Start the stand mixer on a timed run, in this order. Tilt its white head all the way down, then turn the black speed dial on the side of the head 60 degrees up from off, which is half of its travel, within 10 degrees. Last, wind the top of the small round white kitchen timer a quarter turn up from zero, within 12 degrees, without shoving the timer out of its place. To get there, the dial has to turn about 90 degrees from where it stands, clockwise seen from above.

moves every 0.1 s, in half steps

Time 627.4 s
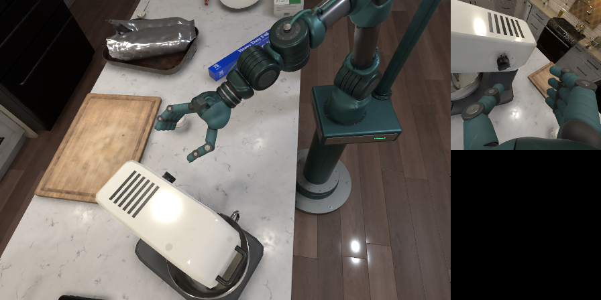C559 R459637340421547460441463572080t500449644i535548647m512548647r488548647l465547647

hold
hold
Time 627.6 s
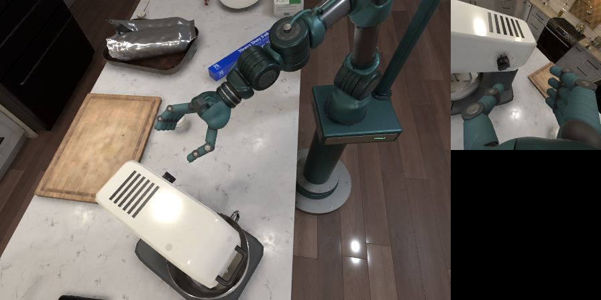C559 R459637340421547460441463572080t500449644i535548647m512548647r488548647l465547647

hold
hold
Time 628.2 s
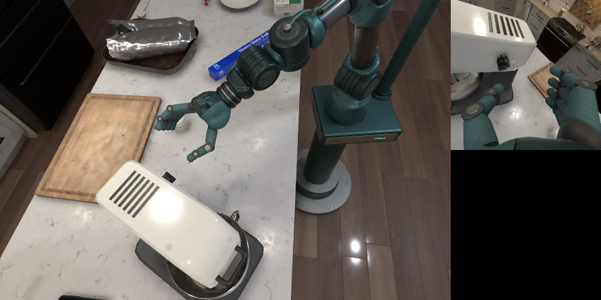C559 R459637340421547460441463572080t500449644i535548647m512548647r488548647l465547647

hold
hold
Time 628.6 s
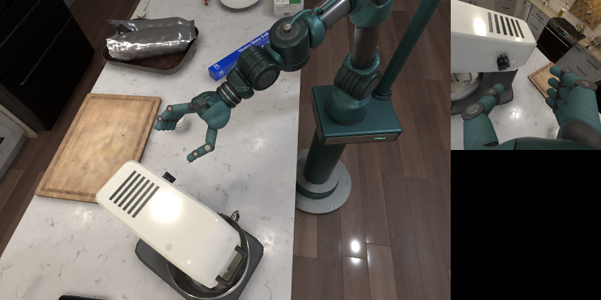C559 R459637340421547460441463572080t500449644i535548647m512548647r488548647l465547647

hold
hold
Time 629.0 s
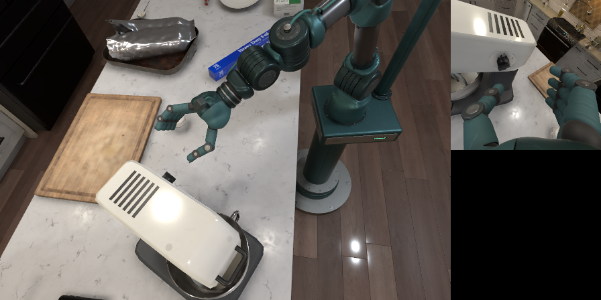C559 R459637340421547460441463572080t500449644i535548647m512548647r488548647l465547647

hold
hold
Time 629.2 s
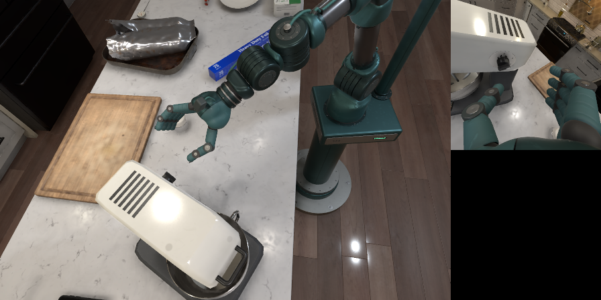C559 R459637340421547460441463572080t500449644i535548647m512548647r488548647l465547647

hold
R490524535507502488500
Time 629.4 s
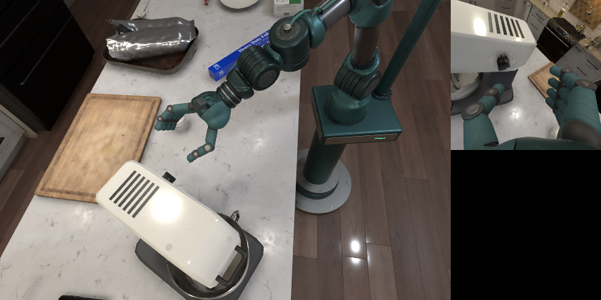C559 R459637340422548460441463571080t500449644i535548647m512548647r488548647l465547647

R477550572515502476500
R469560589517502470500
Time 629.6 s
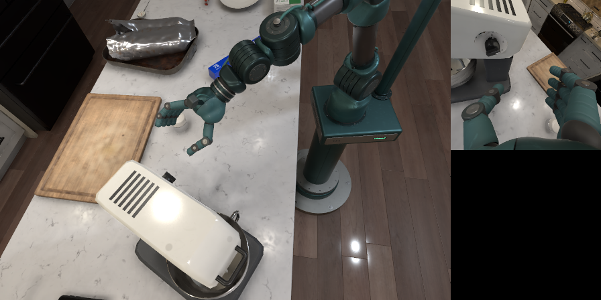C559 R456643350427558464438465570080t500449644i535548647m512548647r488548647l465548647

R470558586516504473500
R470560586516504473500
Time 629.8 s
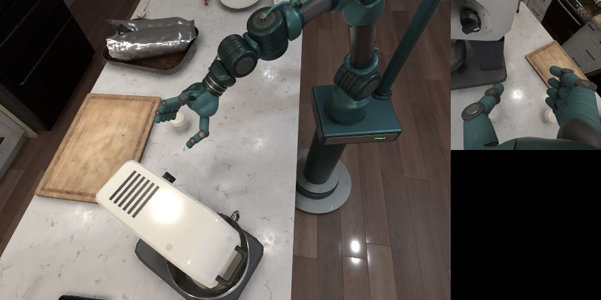C559 R453650359432567468435467569080t500449644i535548647m512548647r488548647l465548647

R470560586516502473500
R470560586516502473500
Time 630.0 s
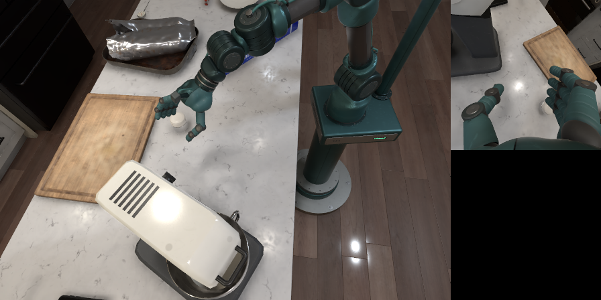C559 R450656368439575473433470567080t500449644i535548647m512548647r488548647l465548647

R470560586515504476500
R470560586515504476500
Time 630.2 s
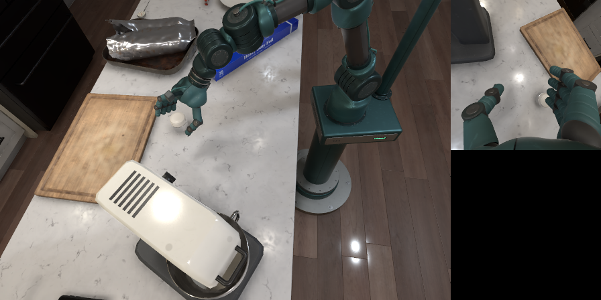C559 R447663378446581478431472567080t500449644i535548647m512548647r488548647l465548647

R470558586515502476500
R472558585515502476500
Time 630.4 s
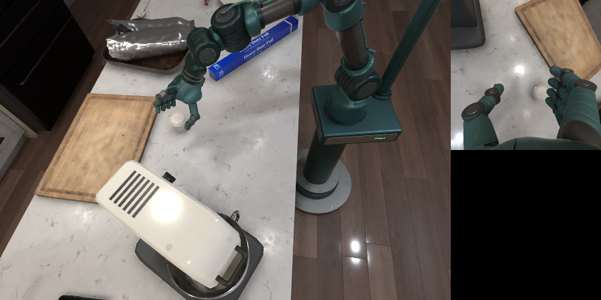C559 R444669387453587483429475565080t500449644i535548647m512548647r488548647l465548647

R472560585514504477500
R472560585513504475500
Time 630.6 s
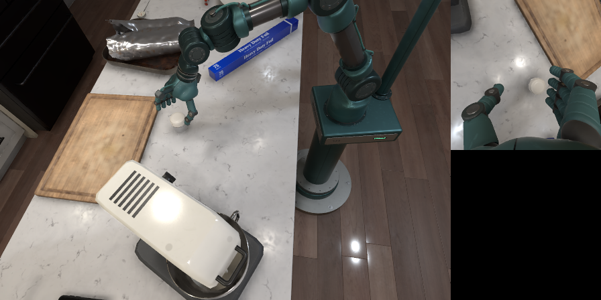C559 R441676396461591488428478566080t500449644i535548647m512548647r488548647l465548647

R473558584514502474500
R475554576514502477500
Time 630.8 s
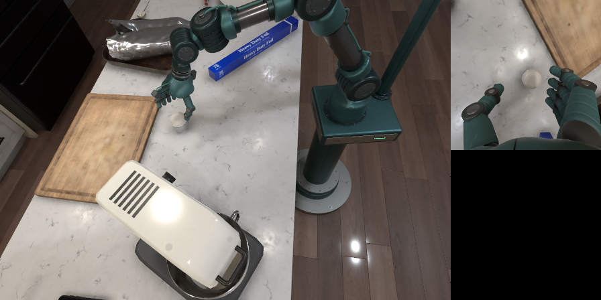C559 R438682405470595492426482565080t500449644i535548647m512548647r488548647l465548647

R481544562511502481500
R490524535
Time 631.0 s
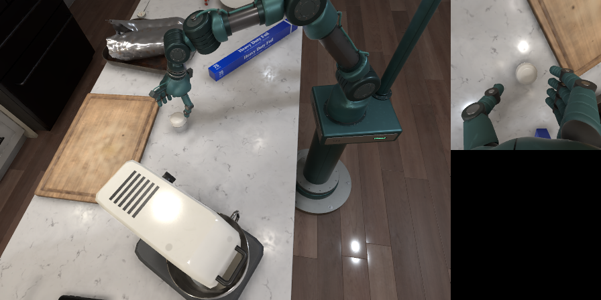C559 R437686411476597496425484565080t500449644i535548647m512548647r488548647l465548647

R496508512502500496500
hold
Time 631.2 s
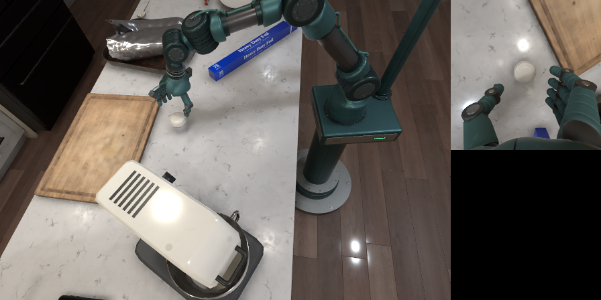C559 R436687412477597496425485565080t500449644i535548647m512548647r488548647l465548647

hold
hold
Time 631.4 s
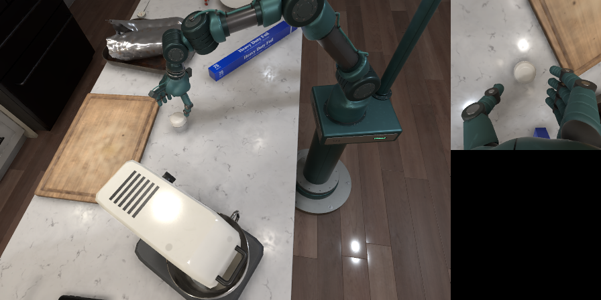C559 R436687412477597496425485565080t500449644i535548647m512548647r488548647l465548647

R500500500
hold
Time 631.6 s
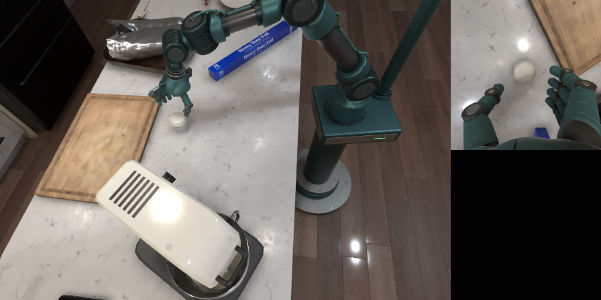C559 R436687412477597496425485565080t500449644i535548647m512548647r488548647l465548647

R500504500
R491522497501500487500
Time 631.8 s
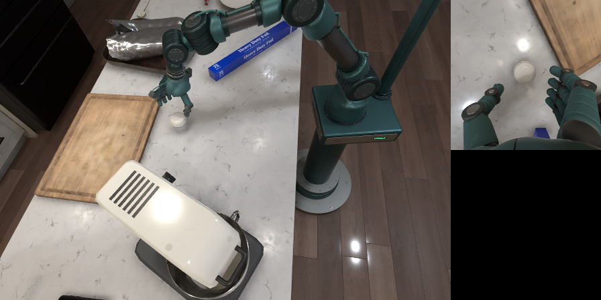C559 R436687412477597496425485565080t500449644i535548647m512548647r488548647l465548647

R484544494504500473500t500502500i500499500m500499500r500499500l500499500
R481558493505502468500t500505500i500495500m500496500r500496500l500495500
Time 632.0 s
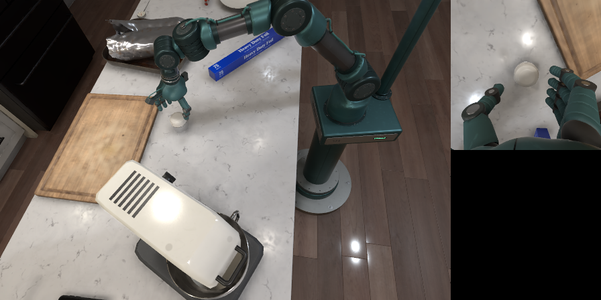C559 R435693411489599498424493564079t500450644i535548647m512548647r488548647l465547647

R484556494505502471500t500508500i500492500m500492500r500492500l500492500
R489554498502500482500t500511500i500490500m500490500r500490500l500489500
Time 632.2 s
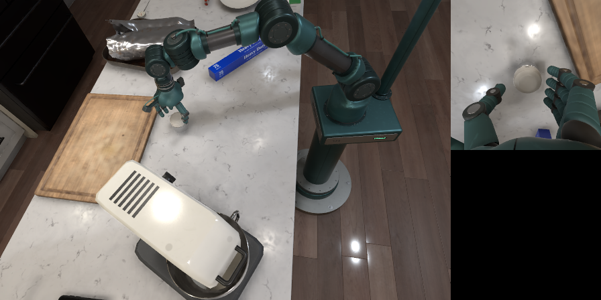C559 R433699410499600500424499565071t500454644i535543647m512543647r488543647l465542647

R494544499t500510500i500489500m500488500r500489500l500489500
R499526498i500488500m500488500r500488500l500489500
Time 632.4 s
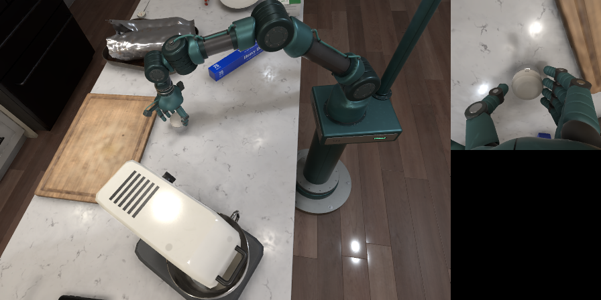C559 R433703410500600500424500565060t500459644i535536647m512537647r488538647l465535647

R500510500500500500500t500508500i500495500m500499500r500500499l500495500
R502504499t500501500i500495500m500502500r500502500l500496500
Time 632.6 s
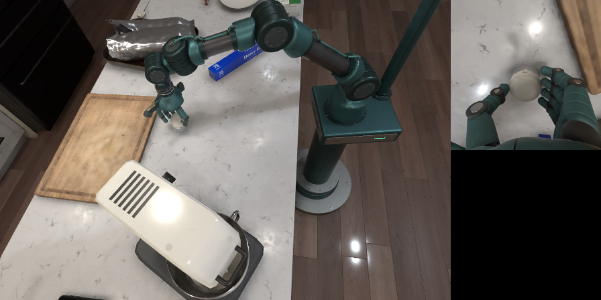C559 R433704410500600500424500565057t500460645i535532647m512535647r488536647l465532647

Rt500509498i500498499m500496499r500496499
Rt500519496i500494498m500490498r500490499l500494498
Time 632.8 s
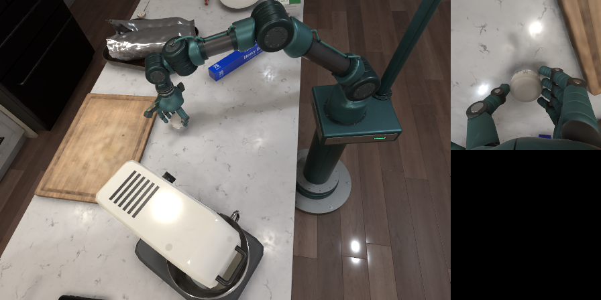C559 R433704410500600500424500565056t500462644i535530646m512535647r488536646l465530647

R498502501t500528493i500491498m500486498r500485498l500491498
Rt500526493m500486498
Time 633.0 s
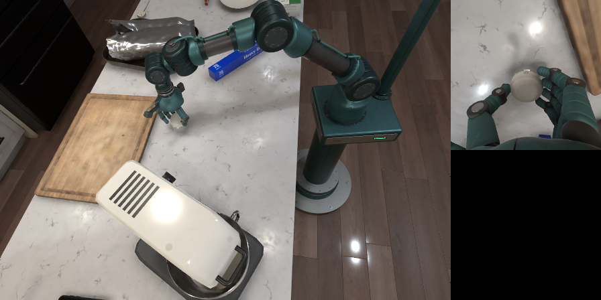C559 R433704410500600500424500565054t500464644i535525645m512536647r488537647l465525645

R500504500t500527492i500493499m500483497r500483497l500493499
R500512500t500526493m500481497r500481497l500495499
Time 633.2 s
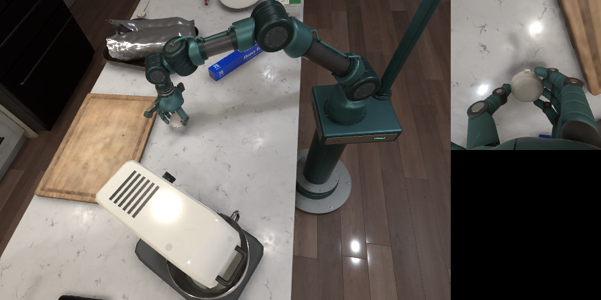C559 R433704410500600500424500565053t500465644i535522645m512536647r488537647l465522645

R498520501500502500500
R498520501500512500500
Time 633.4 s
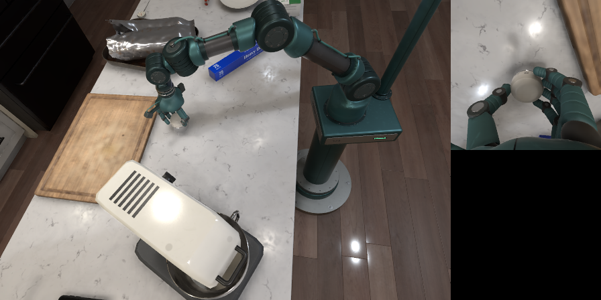C559 R433704410499600500425499566053t500465644i535520644m512536647r488537646l465521644

R498520501501530497500t500527493m500484498r500484498
R498520501501560497500
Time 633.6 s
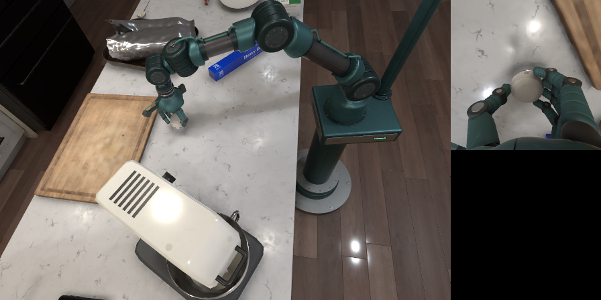C559 R433704410499600500435499576053t500465644i535520644m512536647r488537646l465521644

R497520499499588498500
R496520500499602498500
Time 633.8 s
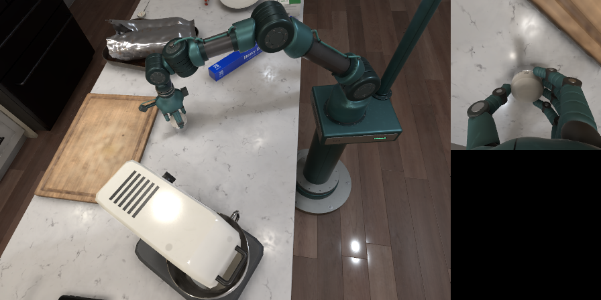C559 R433704410499600500465499594053t500465644i535520644m512536647r488537646l465521644

R496520500499606498500
R496520500499606498500t500525493l500499500
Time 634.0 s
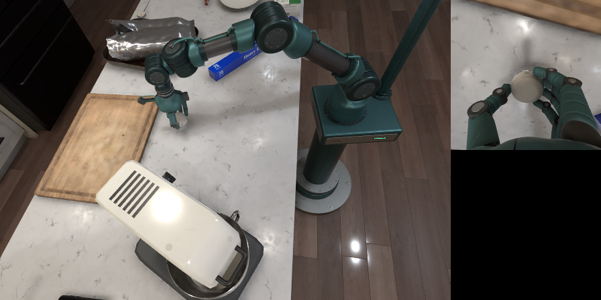C559 R432704410499600501503499600053t500465644i535520644m512536647r488537646l465521644

R496520500499608498500
R497520502497600499500
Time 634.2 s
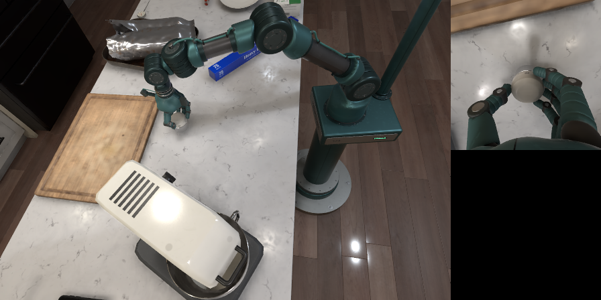C559 R432704410500600501540499592053t500466643i535520644m512537647r488538646l465521645

R498520501498586501500
R498520501500558500500
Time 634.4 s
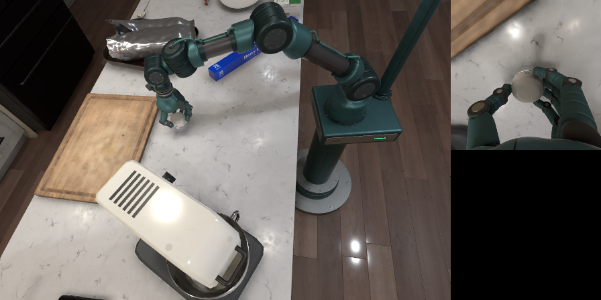C559 R432704410499600501564500577053t500466643i535520644m512537647r488538646l465521645

R497520499499526498500
hold
